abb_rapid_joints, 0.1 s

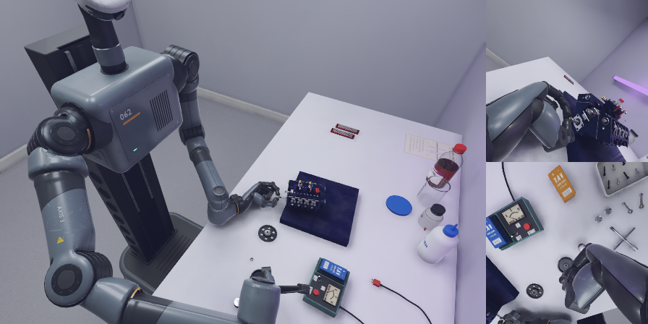R joints 47 46 -44 64 -88 89 -97, 562 -119 103, -39 82 -42, 17 -38 -91, 0, tips 24 43 81, 23 47 124, 6 44 75, -13 40 67. L joints -6 5 -40 101 97 96 -9, 475 173 40, 93 34 -15, 34 -94 -1, 0, tips 17 -33 108, 25 -54 110, 6 -45 65, -13 -42 58. Torso joints 649. Camera 672 -424 832, -35 61 -71, 87 50 0
T_ROB_R: MoveAbsJ [46.7,45.6,-43.9,64.4,-88.0,88.6,-97.2], vmax, fine, tool0;
T_ROB_R: g_MoveTo 0.0;
T_ROB_R: Set_thumb [23.8,43.3,80.7];
T_ROB_R: Set_index [23.5,46.9,123.6];
T_ROB_R: Set_middle [5.6,44.0,75.2];
T_ROB_R: Set_ring [-13.1,39.8,67.3];
T_ROB_L: MoveAbsJ [-5.9,4.9,-39.9,101.1,96.6,96.1,-8.7], vmax, fine, tool0;
T_ROB_L: g_MoveTo 0.0;
T_ROB_L: Set_thumb [16.9,-32.9,107.8];
T_ROB_L: Set_index [24.5,-53.7,109.8];
T_ROB_L: Set_middle [5.6,-44.8,65.1];
T_ROB_L: Set_ring [-13.4,-42.0,58.0];
Set_torso [649.5];

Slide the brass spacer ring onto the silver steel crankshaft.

T_ROB_R: MoveAbsJ [46.7,45.6,-43.9,64.3,-88.0,88.6,-97.2], vmax, fine, tool0;
T_ROB_R: Set_thumb [24.5,45.1,81.2];
T_ROB_R: Set_index [23.4,47.4,123.5];
T_ROB_R: Set_middle [5.6,43.7,75.4];
T_ROB_R: Set_ring [-13.0,39.8,67.2];
T_ROB_L: MoveAbsJ [-5.6,4.9,-39.7,101.0,96.7,96.0,-8.9], vmax, fine, tool0;
T_ROB_L: g_MoveTo 0.4;
T_ROB_L: Set_thumb [18.0,-37.7,106.4];
T_ROB_L: Set_index [24.6,-49.0,107.2];
T_ROB_L: Set_middle [5.6,-44.9,65.0];
T_ROB_L: Set_ring [-13.2,-41.2,58.4];
